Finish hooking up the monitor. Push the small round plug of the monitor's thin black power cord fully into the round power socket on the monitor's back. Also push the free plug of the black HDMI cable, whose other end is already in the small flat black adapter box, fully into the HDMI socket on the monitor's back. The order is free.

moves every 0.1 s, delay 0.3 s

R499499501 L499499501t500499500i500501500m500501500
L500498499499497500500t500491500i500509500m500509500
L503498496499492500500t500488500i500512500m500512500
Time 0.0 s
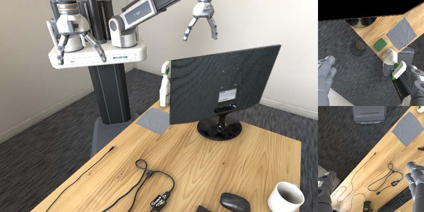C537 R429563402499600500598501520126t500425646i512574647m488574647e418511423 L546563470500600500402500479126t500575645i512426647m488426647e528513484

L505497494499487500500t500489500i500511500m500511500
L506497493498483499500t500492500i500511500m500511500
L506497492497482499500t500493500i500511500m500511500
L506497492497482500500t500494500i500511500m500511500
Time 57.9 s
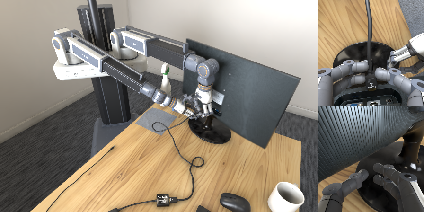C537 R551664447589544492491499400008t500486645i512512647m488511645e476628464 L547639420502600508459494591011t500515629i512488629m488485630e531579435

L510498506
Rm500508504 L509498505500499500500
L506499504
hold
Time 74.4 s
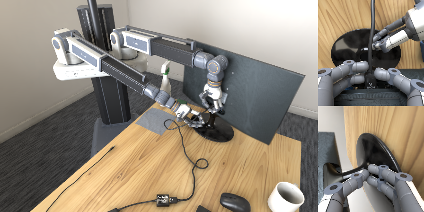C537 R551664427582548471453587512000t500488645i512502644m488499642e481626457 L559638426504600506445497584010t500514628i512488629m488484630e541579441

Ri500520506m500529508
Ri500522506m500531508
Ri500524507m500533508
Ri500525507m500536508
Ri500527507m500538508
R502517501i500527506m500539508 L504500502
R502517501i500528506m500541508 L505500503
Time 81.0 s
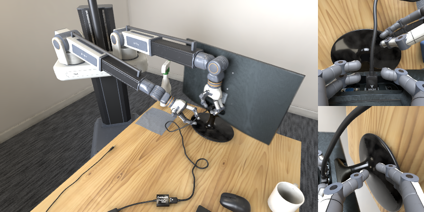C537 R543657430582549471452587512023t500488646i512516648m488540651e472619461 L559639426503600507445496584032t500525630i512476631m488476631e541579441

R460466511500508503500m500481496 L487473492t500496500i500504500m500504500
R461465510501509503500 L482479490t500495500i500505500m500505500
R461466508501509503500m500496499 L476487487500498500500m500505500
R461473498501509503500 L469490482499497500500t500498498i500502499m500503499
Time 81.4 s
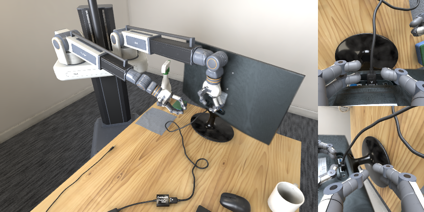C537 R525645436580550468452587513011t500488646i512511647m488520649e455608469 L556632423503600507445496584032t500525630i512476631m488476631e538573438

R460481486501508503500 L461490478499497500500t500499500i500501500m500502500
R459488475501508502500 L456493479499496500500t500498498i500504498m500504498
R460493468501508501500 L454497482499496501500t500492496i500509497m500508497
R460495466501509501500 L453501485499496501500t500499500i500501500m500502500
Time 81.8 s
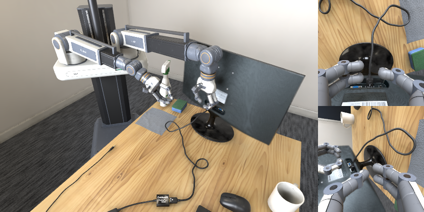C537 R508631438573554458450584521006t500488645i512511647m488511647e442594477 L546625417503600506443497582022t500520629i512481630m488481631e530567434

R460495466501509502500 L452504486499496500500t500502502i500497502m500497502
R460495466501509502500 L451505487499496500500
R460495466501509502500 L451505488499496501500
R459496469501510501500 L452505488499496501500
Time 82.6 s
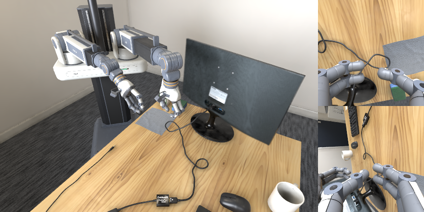C537 R473626410558559443453581537006t500488645i512511647m488511647e421588464 L506626403502600504434498575020t500519629i512481631m488482631e496568424

R456497473500510501500 L454516491499496501500
R456497474501510501500 L454516491499496500500
R455497476501510501500 L455516491499496500500
R453498479500510501500 L455516491499496501500
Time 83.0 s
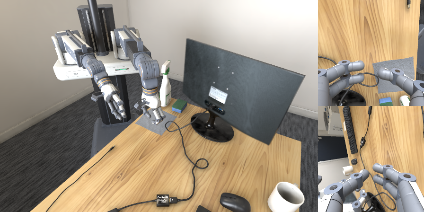C537 R454626398549560437458579544006t500488645i512511647m488511647e410587457 L486632398501600503430499571021t500519629i512481631m488482631e479573420

R451498483500510500500 L455518491499496501500
R450498485500510500500 L456520492499497500500
R450498485499510500500 L458523491499497500500
R451498484499510500500 L460526491499497501500
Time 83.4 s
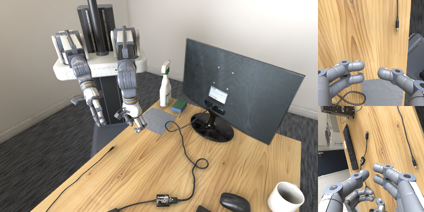C537 R434625387539562431464578550006t500488645i512511647m488511647e399586452 L466640394500600502426499567021t500519629i512481631m488482631e463579417

R452498484500509500500 L462528491499497501500
R457498486500508501500 L469524493
R465498489500507501500 L476518495499499500500
R480498495500505500500 L487509497
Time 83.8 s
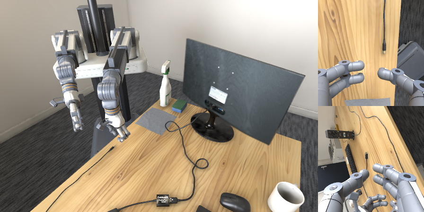C537 R413625380529561426472579555006t500488645i512511647m488511647e387586449 L448650389500600501422499563021t500519629i512481631m488482631e448588414

R493499499 L496502500
hold
hold
hold
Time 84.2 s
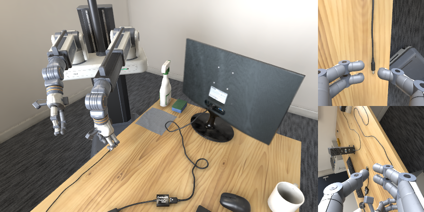C537 R398624375521562424477579558006t500488645i512511647m488511647e379585446 L437658387500600500421500561021t500519629i512481631m488482631e439595412

hold
L500498502
R500498501 L500497502
L500497502
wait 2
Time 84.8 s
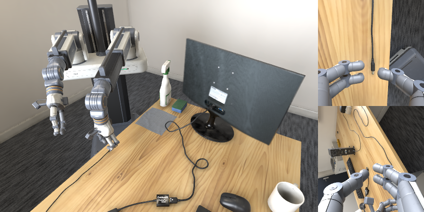C537 R398625375521562424478579558006t500488645i512511647m488511647e379585446 L437658387500600500421500561021t500519629i512481631m488482631e439595412

L500500501
L498509501
R500499501 L497519501
L497524501
L498523501
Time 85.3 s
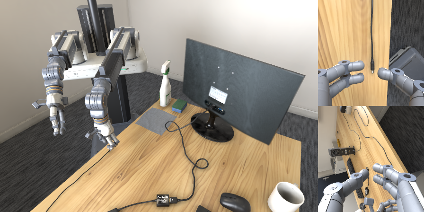C537 R398624375521562424478579558006t500488645i512511647m488511647e379585446 L437658387500600500421500561021t500519629i512481631m488482631e439595412

L499514501
hold
hold
hold
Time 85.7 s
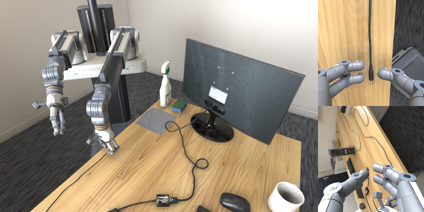C537 R398625375521562424478579558006t500488645i512511647m488511647e379585446 L436668387500600500421500561021t500519629i512481631m488482631e438603412

hold
L500499501
L500500501
L500501501
L500501500
hold
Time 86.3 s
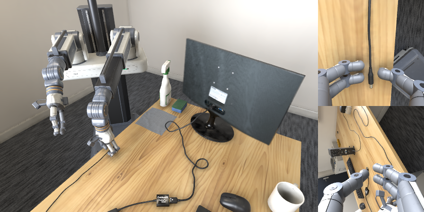C537 R398625375521562424478579558006t500488645i512511647m488511647e379585446 L436669387500600500421500561021t500519629i512481631m488482631e438604412

L500500501
hold
hold
hold
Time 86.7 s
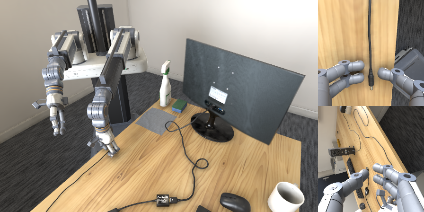C537 R398625375521562424478579558006t500488645i512511647m488511647e379585446 L436670387500600500421500561021t500519629i512481631m488482631e438605412

hold
L500499501
L500500501
L500501501
L500501501
hold
L500501501t500494500i500505500m500505500
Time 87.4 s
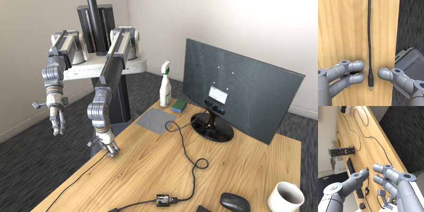C537 R398625375521562424478579558006t500488645i512511647m488511647e379585446 L436670387500600500421500561021t500519629i512481631m488482631e438606412

hold
Li500505500m500505500
L499500501t500497500i500505500m500505500
Lt500498500i500505500m500505500
Lt500498500m500505500
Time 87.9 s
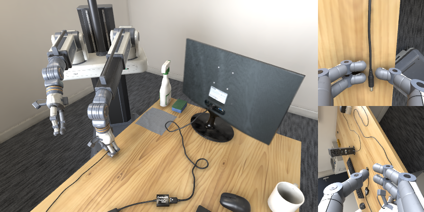C537 R398625375521562424478579558006t500488645i512511647m488511647e379585446 L436671387500600500421500561012t500515629i512485630m488485630e438606412

L500501501t500497500i500504500m500505500
Lt500497500i500504500m500499500
L500500501t500501500i500504500
Li500504500
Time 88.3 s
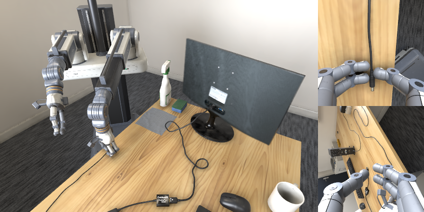C537 R398625375521562424478579558006t500488645i512511647m488511647e379585446 L436671387500600500421500561005t500512629i512490630m488491630e438606412

Li500505500
hold
L500501501i500504501
Li500502500
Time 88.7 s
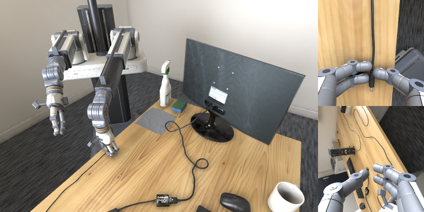C537 R398625375521562424478579558006t500488645i512511647m488511647e379585446 L436671387500600500421500561003t500512629i512494630m488489630e438606412

Lt500495498i500502498m500503499
L499500501t500491495i500505496m500506497
Lt500488494i500508495m500509496
L500500501
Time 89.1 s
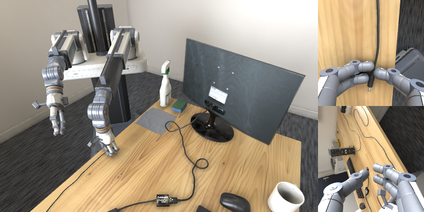C537 R398624375521562424478579558006t500488645i512511647m488511647e379585446 L436671387500600500421500561003t500513629i512497630m488489630e438606412

L500500501t500493496i500507497m500506497
Lt500495498i500505498m500504498
L500501501t500498499i500503499m500502499
Lt500498500i500502500m500502500
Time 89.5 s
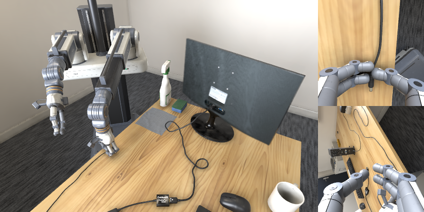C537 R397625375521562424478579558006t500488645i512511647m488511647e379585446 L436671387500600500421500561000t500510628i512497629m488491629e438606412

hold
hold
L500501501t500499499i500501499m500501499
L500500501t500502500i500495500m500498500
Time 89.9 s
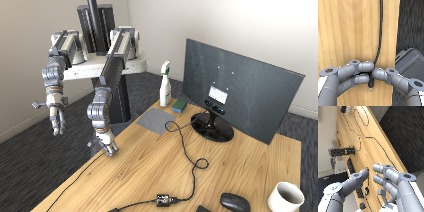C537 R397624375521562424478579558006t500488645i512511647m488511647e379585446 L436671387500600500421500561000t500510629i512497630m488491630e438606412

Lt500506501i500489501m500494501
Lt500507501i500487501m500493501
Lt500507501i500488501m500493501
Lt500506501i500490501m500494501
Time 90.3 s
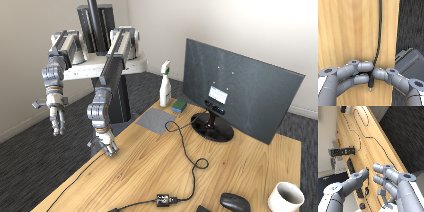C537 R397625375521562424478579558006t500488645i512511647m488511647e379585446 L436671387500600500421500561002t500512628i512494630m488489630e438606412

Lt500505501i500493501m500495501
Li500495501m500496501
hold
Lt500501501
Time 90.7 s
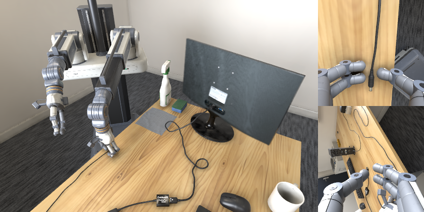C537 R397624375521562424478579558006t500488645i512511647m488511647e379585446 L436671387500600500421500561018t500518629i512482630m488483630e438606412

Lt500496500i500501500m500501500
Lt500492497i500505498m500505498
L501501501t500488495i500508497m500509497
L502500503t500490495i500508497m500508497
L502499503t500505502i500499502m500497502
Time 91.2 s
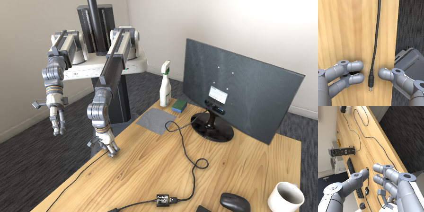C537 R397624375521562424478579558006t500488645i512511647m488511647e379585446 L436671387500600500421500561020t500519629i512480630m488482630e438606412

Lt500509504
Lt500510505m500494503
Lt500504502i500497502m500495502
Li500497502m500496502
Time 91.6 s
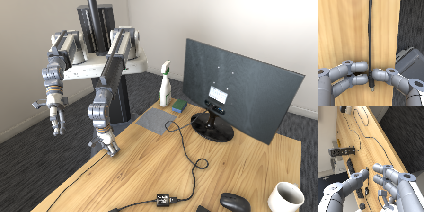C537 R398625375521562424478579558006t500488645i512511647m488511647e379585446 L437671388500600500421500561009t500513627i512486628m488487628e438606413

L500500501t500502501m500496502
Li500497502
L501500501
L502500502t500501501
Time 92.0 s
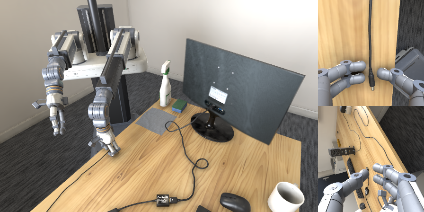C537 R397624375521562424478579558006t500488645i512511647m488511647e379585446 L437671388500600500421500561017t500518629i512484630m488483630e438606413

L502501502
L501501502
Lt500495500i500504500m500504500
Li500505500m500505500
L501500501t500495500
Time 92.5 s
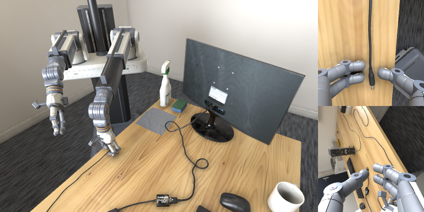C537 R397624375521562424478579558006t500488645i512511647m488511647e379585446 L437671388500600500421500562020t500519630i512483631m488482631e439606413

L500500501t500497500i500505500m500505500
Lt500497500i500505500m500505500
Lt500497500i500505500m500505500
Lt500497500i500505500m500505500
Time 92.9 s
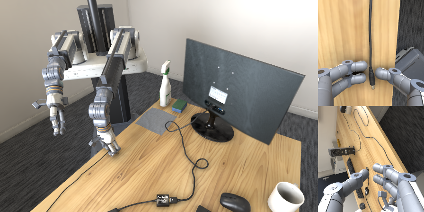C537 R398625375521562424478579558006t500488645i512511647m488511647e379585446 L437671388500600500421500562011t500515629i512487630m488485630e439606413

L500501501t500501500i500505500m500500501
L500501501i500505500m500499500
Li500505500
L500500501i500505500
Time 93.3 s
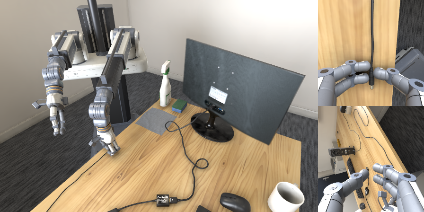C537 R398624375521562424478579558006t500488645i512511647m488511647e379585446 L437671388500600500421500561004t500512630i512491631m488490631e439606413

Li500505500
Lt500497499i500501499m500502499
Lt500493496i500504497m500505497
L499501501t500489494i500507495m500509496
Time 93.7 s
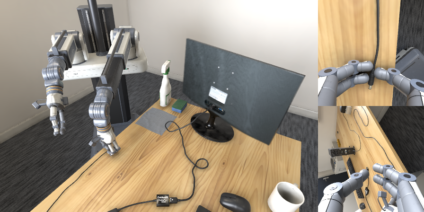C537 R398624375521562424478579558006t500488645i512511647m488511647e379585446 L437671388500600500421500561004t500514629i512495631m488489630e439606413

Lt500488493m500509495
Lt500489494i500508495m500509496
hold
hold
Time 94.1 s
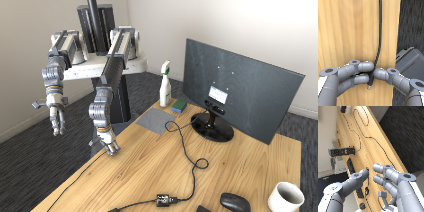C537 R397625375521562424478579558006t500488645i512511647m488511647e379585446 L437671388500600500421500561001t500512629i512496630m488490630e439606413

L500500501
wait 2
L501487502
L502473502500501500500
L505462504
L509460507499501499500
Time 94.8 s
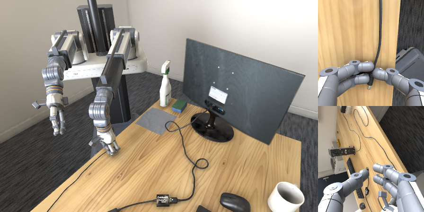C537 R397625375521562424478579558006t500488645i512511647m488511647e379585446 L437671388500600500421500562001t500511629i512496630m488491630e439606413

L517462509498501498500
R502499502 L524468510498501498500
R516499505500497501500 L531473512498502497500
R531499509499493501500 L534476513497502497500
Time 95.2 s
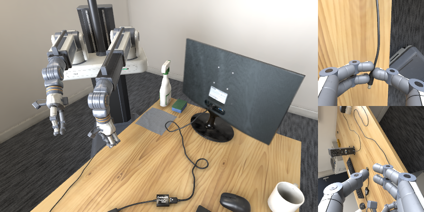C537 R398625375521562424478579558006t500488645i512511647m488511647e379585446 L439657390500600499422501562001t500511629i512496630m488491630e440594416

R542499513499491502500 L536476513497502497500
R547500515500490501500 L536477513497502496500
R549500515500489501500 L536477513497502496500
R548500515499488501500 L536478513497502497500
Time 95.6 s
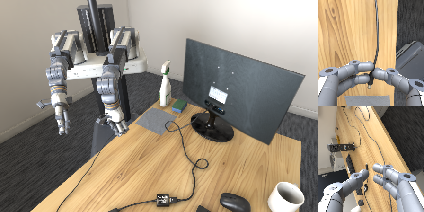C537 R404625376524561425474579556006t500488645i512511647m488511647e383585447 L452645395504600495424506564001t500511629i512496630m488491630e449584423

R548500516499488501500 L537480513497503497500
R547500517500488500500 L538484514497503496500
R545500522500489500500 L539490515497502496500
R543501526499489499500 L540494516497502496500
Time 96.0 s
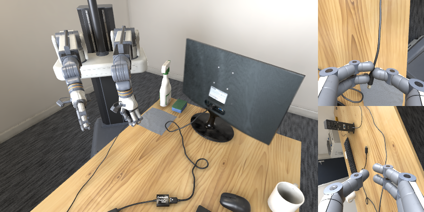C537 R425625383534562429464578551006t500488645i512511647m488511647e394586449 L468636400509599491426513566001t500511629i512496630m488491630e460577430

R542501529499490499500 L540496516496503495500
R541501529499490499500 L540496516496503495500
R541501529499490499500 L540496516496503496500
R541501528499490499500 L541496516496503496500
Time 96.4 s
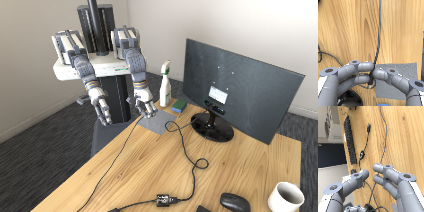C537 R445626392545561435456579543006t500488645i512511647m488511647e405587453 L485631406513598486429519568000t500511629i512496630m488491630e471574439

R541502529499490499500 L541497516496502496500
R541503530499490498500 L541498515497502496500
R539506531500490497500 L541501512497502496500
R537508532500490497500 L541504510497502496500
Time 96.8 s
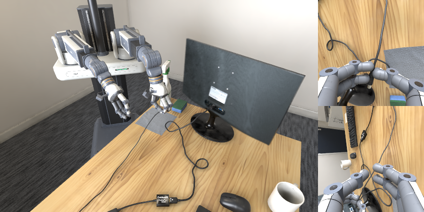C537 R464627404555560441451580535006t500488645i512511647m488511647e415588460 L503630412518596479434528570000t500511629i512496630m488491630e483574448

R536510532499490497500 L541506510497502497500
R535511533499490497500 L541507512498502497500
R535511533500489497500 L540507515
R536512532500490497500 L538507517
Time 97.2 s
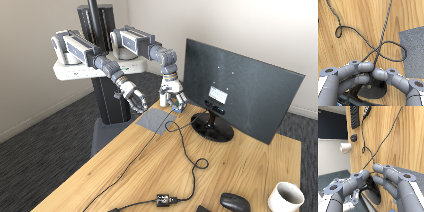C537 R481630417564557449449581527006t500488645i512511647m488511647e424591466 L521631417523594474438535570000t500511629i512496630m488491630e495576455

R538516526499491496500 L533506516
R539520519499492496500 L527504514
R540523514499493497500 L516502508
R541524513499493497500
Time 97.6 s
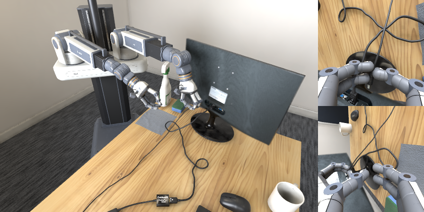C537 R495635430573555458449583520006t500488645i512511647m488511647e433597472 L537634422524593472440537571000t500511629i512496630m488491630e509579460

R541525512499493497500
R541524510499494497500
R540524502499496498500
R540524493 L499498501
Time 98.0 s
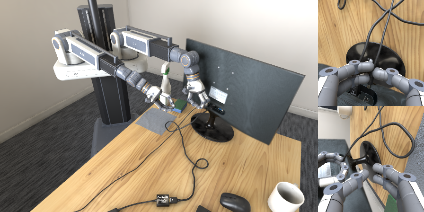C537 R515646439580550467451586512006t500488645i512511647m488511647e446608472 L547637427525593472440537571000t500511629i512496630m488491630e515581463

R541519488
R542513487
R539507487
R534502489
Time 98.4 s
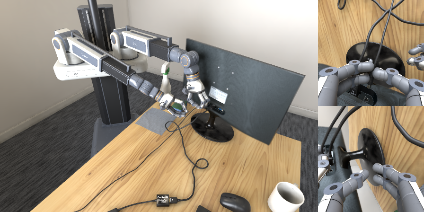C537 R533657440583547471453588508006t500488645i512511647m488511647e461619469 L546636427525593472440537571000t500511629i512496630m488491630e515581463

R520499494
hold
hold
hold
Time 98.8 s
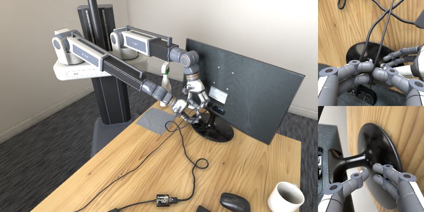C537 R550661434583547471453588508006t500488645i512511647m488511647e478624463 L546636427525593472440537571000t500511629i512496630m488491630e515580463

R499498500
hold
R499498499 L498498500
hold
L498498500
hold
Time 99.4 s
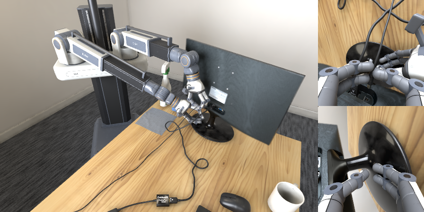C537 R552661433583547471453588508006t500488645i512511647m488511647e480624463 L546636427525593472440537571000t500511629i512496630m488491630e515580463

hold
R499498500
R499499500
R499502500
R499505501
R499506501
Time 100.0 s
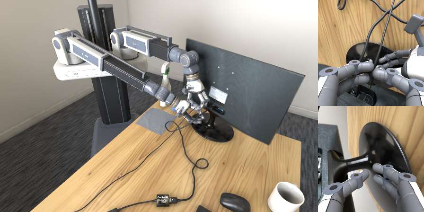C537 R552661433583547471453588508006t500488645i512511647m488511647e480624463 L546636426525593472440537571000t500511629i512496630m488491630e515580463

R499508501
R500509500m500505502
R501511500m500508502
R501512500i500507502m500511503
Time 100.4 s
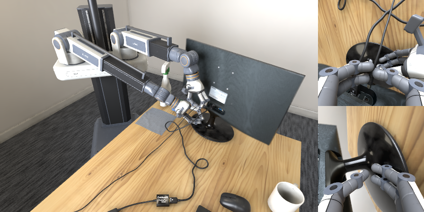C537 R551663433583547471453588508002t500488645i512508646m488506645e480625462 L546636427525593472440537571000t500511629i512496630m488491630e515580463

R502513500i500509503m500514504
R502514500i500512504m500518506
R502514500i500515505m500521507
R502515500i500517506m500523508
